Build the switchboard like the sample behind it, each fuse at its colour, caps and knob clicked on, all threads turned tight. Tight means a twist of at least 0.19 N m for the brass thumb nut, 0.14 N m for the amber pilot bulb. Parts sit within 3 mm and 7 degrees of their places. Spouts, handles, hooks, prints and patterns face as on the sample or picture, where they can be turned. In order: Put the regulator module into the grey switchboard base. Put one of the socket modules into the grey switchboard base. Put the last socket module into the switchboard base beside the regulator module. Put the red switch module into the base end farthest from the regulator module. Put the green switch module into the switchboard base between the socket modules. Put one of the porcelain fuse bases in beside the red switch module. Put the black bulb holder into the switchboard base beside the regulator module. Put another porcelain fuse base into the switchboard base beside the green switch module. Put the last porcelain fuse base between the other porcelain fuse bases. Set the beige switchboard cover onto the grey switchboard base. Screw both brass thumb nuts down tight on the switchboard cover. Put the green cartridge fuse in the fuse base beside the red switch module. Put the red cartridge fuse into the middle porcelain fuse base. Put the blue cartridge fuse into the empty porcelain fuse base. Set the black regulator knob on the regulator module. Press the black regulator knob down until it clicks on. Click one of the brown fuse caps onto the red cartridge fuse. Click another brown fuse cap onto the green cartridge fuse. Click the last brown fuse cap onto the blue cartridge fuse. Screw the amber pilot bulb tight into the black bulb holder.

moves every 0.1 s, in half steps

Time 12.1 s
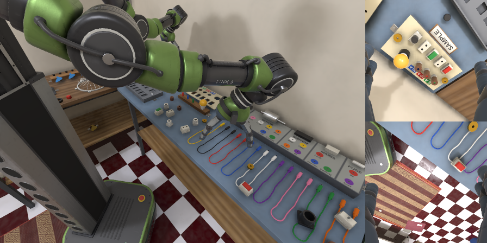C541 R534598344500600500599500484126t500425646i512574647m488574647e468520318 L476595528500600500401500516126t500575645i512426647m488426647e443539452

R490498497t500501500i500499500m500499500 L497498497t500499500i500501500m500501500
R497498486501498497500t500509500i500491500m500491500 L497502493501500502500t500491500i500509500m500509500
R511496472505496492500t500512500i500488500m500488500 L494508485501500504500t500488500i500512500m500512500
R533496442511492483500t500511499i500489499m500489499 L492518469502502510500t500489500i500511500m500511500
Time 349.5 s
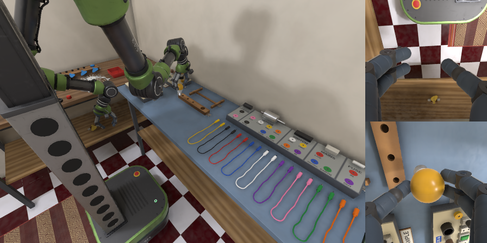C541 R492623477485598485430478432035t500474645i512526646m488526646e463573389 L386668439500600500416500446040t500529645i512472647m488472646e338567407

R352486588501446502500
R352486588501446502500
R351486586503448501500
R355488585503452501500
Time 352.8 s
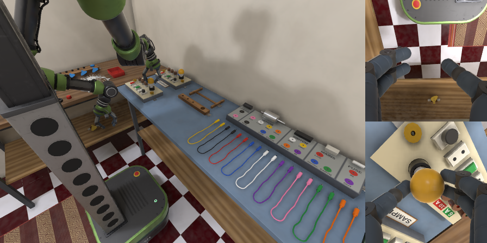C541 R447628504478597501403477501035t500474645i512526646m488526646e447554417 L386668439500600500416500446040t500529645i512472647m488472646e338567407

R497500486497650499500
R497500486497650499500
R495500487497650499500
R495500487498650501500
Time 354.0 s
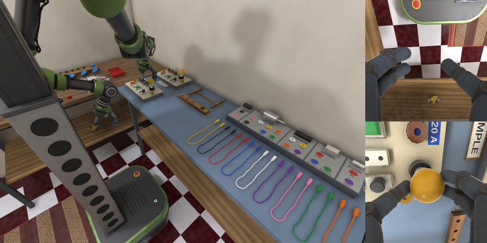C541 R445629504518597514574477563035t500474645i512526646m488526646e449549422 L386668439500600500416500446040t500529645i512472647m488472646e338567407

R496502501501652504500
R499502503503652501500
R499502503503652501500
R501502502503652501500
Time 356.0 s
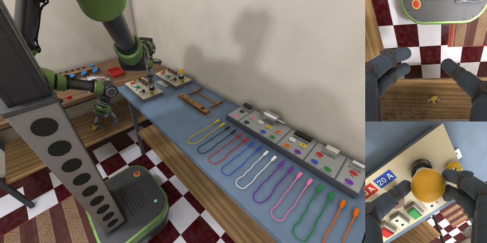C541 R446629505504598479521478405040t500472645i512529646m488529646e449558413 L386668439500600500416500446040t500529645i512472647m488472646e338567407

Rt500496500i500503500m500503500
Rt500495500i500504500m500504500
hold
hold
hold
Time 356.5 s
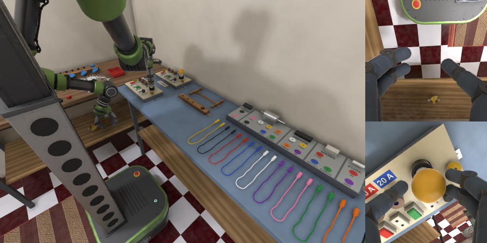C541 R446629505504598479522478405049t500467645i512533646m488533646e449558413 L386668439500600500416500446040t500529645i512472647m488472646e338567407

R500498496500496500500
R498498494500472500500
R498498494500442500500
R495500493500406500500
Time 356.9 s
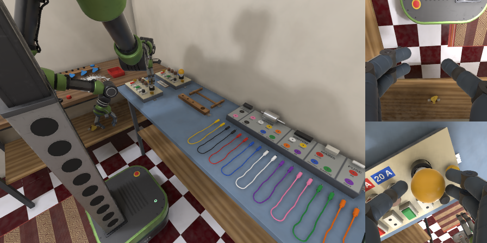C541 R446629505508598480537478410049t500467645i512533646m488533646e449558413 L386668439500600500416500446040t500529645i512472647m488472646e338567407

R495500491500380500500
R495500491502362499500
R495498491503356501500
R495498491503352501500
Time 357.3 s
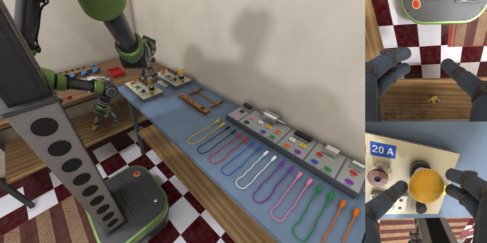C541 R446629505520597490587477457049t500467645i512533646m488533646e450557415 L386668439500600500416500446040t500529645i512472647m488472646e338567407

R496498491501352502500
R498498488500352500500
R500498489498352501500
R499498487498354501500
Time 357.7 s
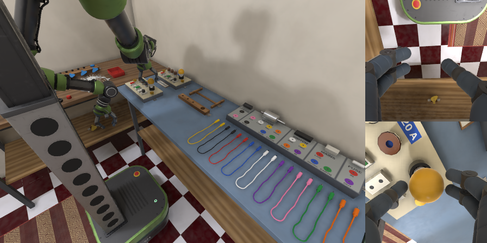C541 R446629504522597507592477532049t500467645i512533646m488533646e450553419 L386668439500600500416500446040t500529645i512472647m488472646e338567407

R500496489499354503500
R501498487499354503500
R502496489498354501500
R502498489498352501500
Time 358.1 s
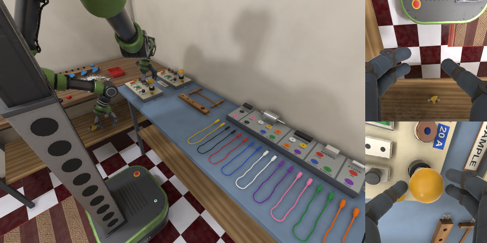C541 R446629504510597520542478588049t500467645i512533646m488533646e449549422 L386668439500600500416500446040t500529645i512472647m488472646e338567407

R503496490498352501500
R505498490498352501500
R505496490500354500500
R503496492500354500500
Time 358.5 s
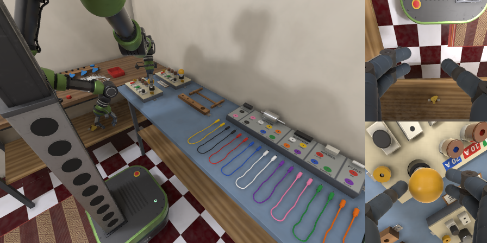C541 R446629504492597521467478592049t500467645i512533646m488533646e448547424 L386668439500600500416500446040t500529645i512472647m488472646e338567407

R503498492500354500500
R502498495499352498500
R503500497499352498500
R502500499501352497500
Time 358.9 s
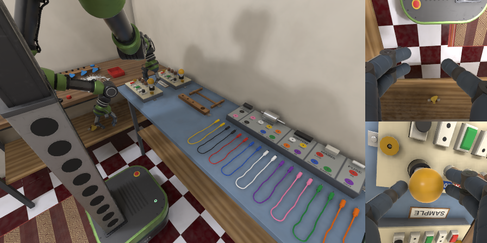C541 R446629505479597509412478541049t500467645i512533646m488533646e447550421 L386668439500600500416500446040t500529645i512472647m488472646e338567407

R502500499501356497500
R501500497501368497500
R501498497501388497500
R500500496502424499500
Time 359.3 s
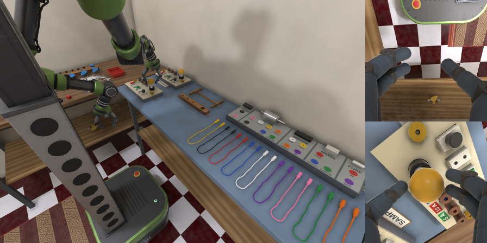C541 R446629505479598494406478475049t500467645i512533646m488533646e446554417 L386668439500600500416500446040t500529645i512472647m488472646e338567407

R500500496502458499500
hold
hold
hold
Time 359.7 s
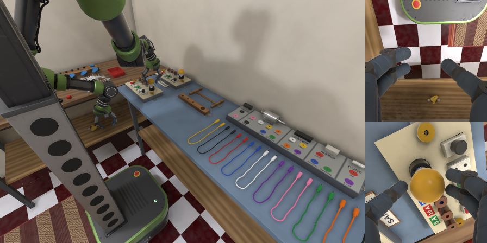C541 R447629505480598492409478464049t500467645i512533646m488533646e447555416 L386668439500600500416500446040t500529645i512472647m488472646e338567407

R500498496
Rt500503500i500496500m500496500
Rt500504500
Ri500495500m500496500
Rt500504500i500495500m500496500
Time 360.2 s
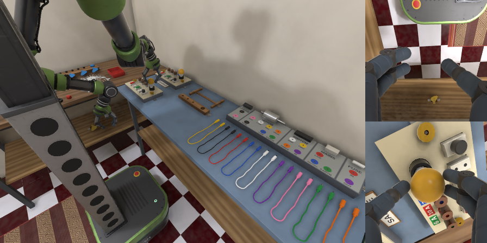C541 R447629505480598492409478464042t500470645i512529646m488529646e447555416 L386668439500600500416500446040t500529645i512472647m488472646e338567407

Rt500504500i500495500m500496500
Rt500501500i500499500m500499500
Rt500506499i500495499m500495499
Rt500513497i500491498m500491498
Rt500515496i500489497m500489497
Rt500515495i500487497m500487497
R500500494500504500500i500486497
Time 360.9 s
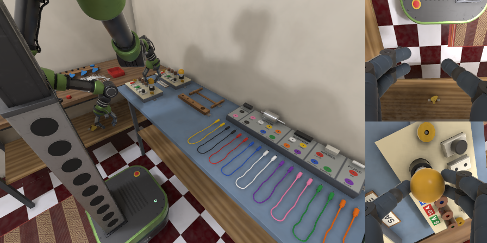C541 R447629505480598492409478464035t500474645i512527646m488527646e447555416 L386668439500600500416500446040t500529645i512472647m488472646e338567407

R499500492500528500500
R499500492500558500500
R498500490500594500500
R500498489500620500500
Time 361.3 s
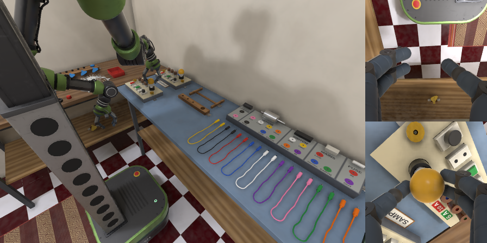C541 R446629505478598499403478494035t500474644i512526647m488526646e446554417 L386668439500600500416500446040t500529645i512472647m488472646e338567407

R499498487498638501500
R499498487498644501500
R498498488498646501500
R498498488499646498500
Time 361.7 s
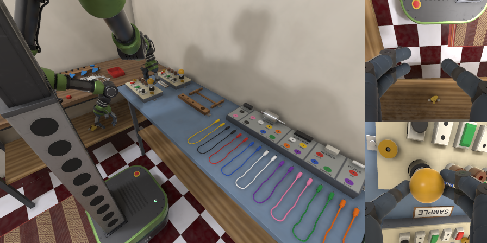C541 R446629504483597514426478563035t500473644i512526647m488526646e447550421 L386668439500600500416500446040t500529645i512472647m488472646e338567407

R496498489499646498500
R496498489499648498500
R496498489500648500500
R494498490500648500500
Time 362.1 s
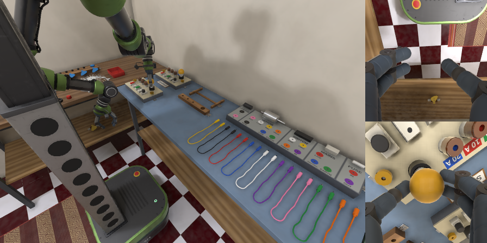C541 R446629504499598522493478597035t500473644i512526647m488526646e448547424 L386668439500600500416500446040t500529645i512472647m488472646e338567407

R495498491501646502500
R495498493501646502500
R496498495501648502500
R494498496501648502500
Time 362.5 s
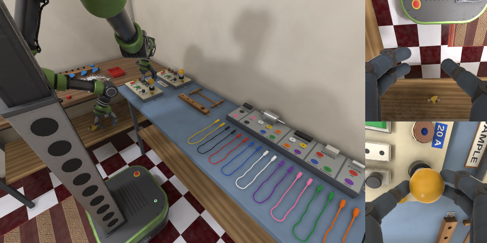C541 R446629504515597517564478573035t500473644i512526647m488526646e449549422 L386668439500600500416500446040t500529645i512472647m488472646e338567407

R495500498501648502500
R497500499501648502500
R497500499501648502500
R498500501501646502500
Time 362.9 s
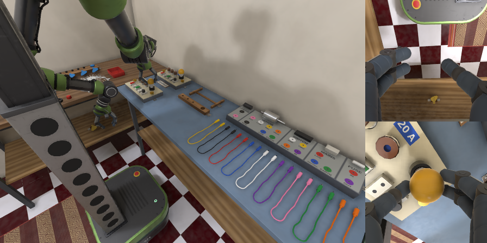C541 R446630504522597501597478505035t500473644i512526647m488526646e450553419 L386668439500600500416500446040t500529645i512472647m488472646e338567407

R500500500501646502500
R500500500501646502500
R502500499500648500500
R502500499500644500500
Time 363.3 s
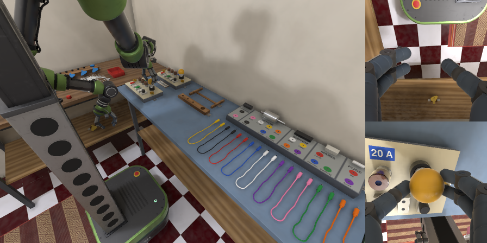C541 R446630505516597484572477435035t500473644i512526647m488526646e450556415 L386668439500600500416500446040t500529645i512472647m488472646e338567407

R502500499502632499500
R501500497502612499500
R499500498503576501500
hold
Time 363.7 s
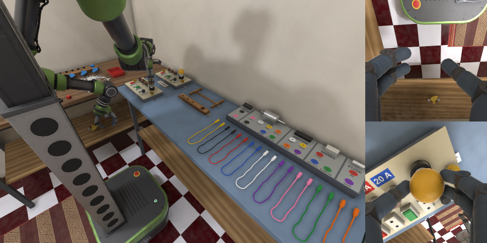C541 R446630505505598479525478406035t500473644i512526647m488526646e449558413 L386668439500600500416500446040t500529645i512472647m488472646e338567407

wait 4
Rt500511497i500490497m500491498
Rt500504499i500497499m500497499
Rt500499500i500501500m500501500
Rt500498500i500502500m500502500
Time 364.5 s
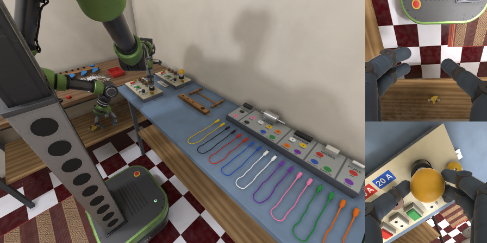C541 R446630505504598479522478405038t500472644i512528647m488528646e449558413 L386668439500600500416500446040t500529645i512472647m488472646e338567407

Rt500497500i500502500m500503500
Rt500496500i500503500m500503500
Rt500496501i500505500m500504500
Rt500496501
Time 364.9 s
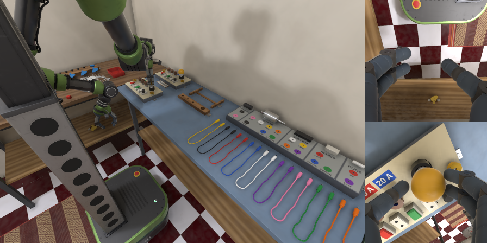C541 R446630505504598479522478405046t500468645i512532647m488532646e449558413 L386668439500600500416500446040t500529645i512472647m488472646e338567407

Ri500502500
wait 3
R500500496499496498500
R500500494499472498500
R497500493500442500500
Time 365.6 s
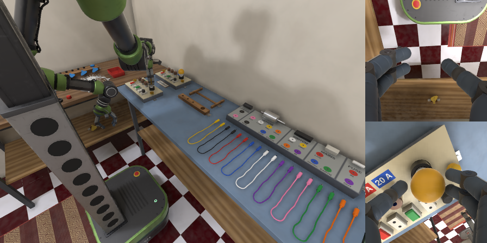C541 R446630505506597479528478407049t500466645i512533647m488533646e449558413 L386668439500600500416500446040t500529645i512472647m488472646e338567407

R497500493500406500500
R495498493500380500500
R495498493501364502500
R495498493501356502500
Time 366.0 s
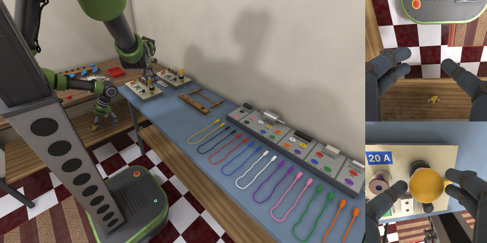C541 R446630505518597486577477440049t500466645i512533647m488533646e450557415 L386668439500600500416500446040t500529645i512472647m488472646e338567407

R496498491501354502500
R496498489501352502500
R498498488501352502500
R498498490501352502500
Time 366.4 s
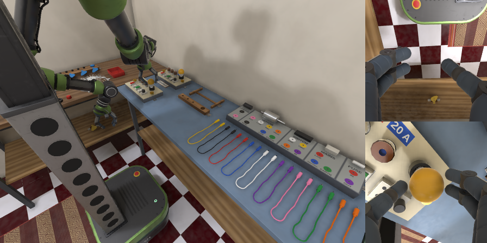C541 R446630504523597503596477513049t500466645i512533647m488533646e450554418 L386668439500600500416500446040t500529645i512472647m488472646e338567407

R500498489499352503500
R500496489499354503500
R501496487498354501500
R501496487498354501500
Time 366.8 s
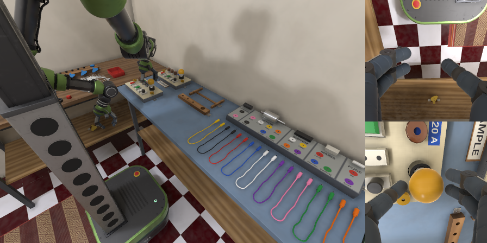C541 R446630504514597518559478578049t500466645i512533647m488533646e450549422 L386668439500600500416500446040t500529645i512472647m488472646e338567407

R502498489498352501500
R503496490498352501500
R505498490498352501500
R505496490500354500500
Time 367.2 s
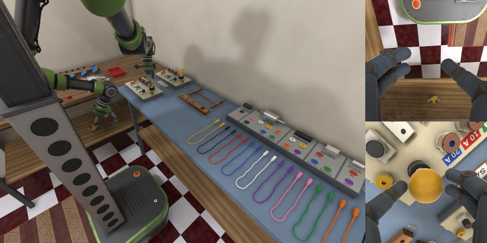C541 R446630504497598522486478596049t500466645i512533647m488533646e448546424 L386668439500600500416500446040t500529645i512472647m488472646e338567407

R503498490500354500500
R503498492500354500500
R502498495499352498500
R503498497499352498500
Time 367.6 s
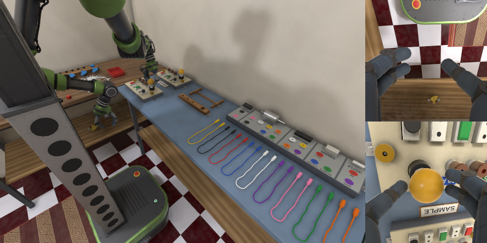C541 R446630504482597513422477558049t500466645i512533647m488533646e447549422 L386668439500600500416500446040t500529645i512472647m488472646e338567407

R502498499499352498500
R502500499499356498500
R501500497501368497500
R501500497502388499500
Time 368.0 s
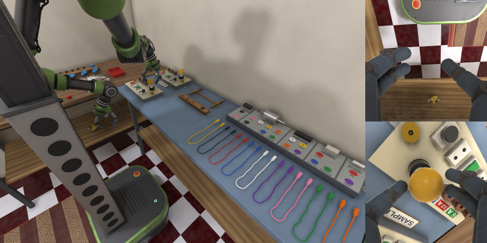C541 R446630505478597497403478488049t500466645i512533647m488533646e446552419 L386668439500600500416500446040t500529645i512472647m488472646e338567407

R500500496502424499500
R501498497502458499500
hold
hold
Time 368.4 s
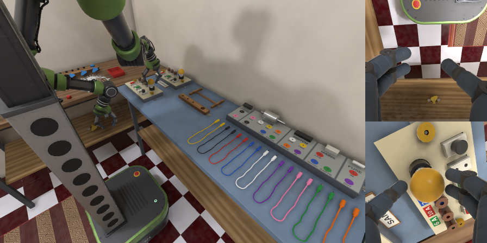C541 R447630505480598492409478464049t500466645i512533647m488533646e447555417 L386668439500600500416500446040t500529645i512472647m488472646e338567407

R500500494
hold
Rt500504500i500496500m500496500
Rt500505500i500495500m500495500
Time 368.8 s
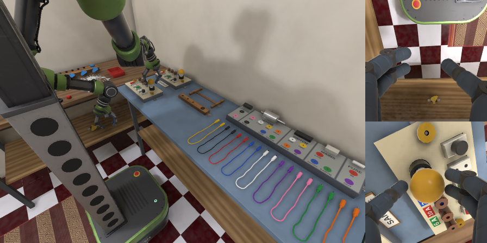C541 R447630505480598492409478464046t500468645i512531647m488531646e447555416 L386668439500600500416500446040t500529645i512472647m488472646e338567407

Rt500505500i500495500
Rt500505500i500495500m500495500
Rt500502500i500498500m500498500
Rt500508498i500494498m500494499
Rt500514496i500489497m500490498
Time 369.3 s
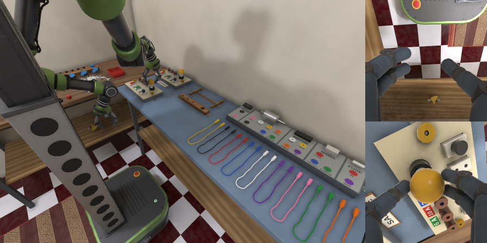C541 R447630505480598492409478464038t500472645i512527647m488528647e447555416 L386668439500600500416500446040t500529645i512472647m488472646e338567407

Rt500516495i500488497m500488497
Rt500516495i500487497m500487497
hold
R500498496500504500500
R500498494500528500500
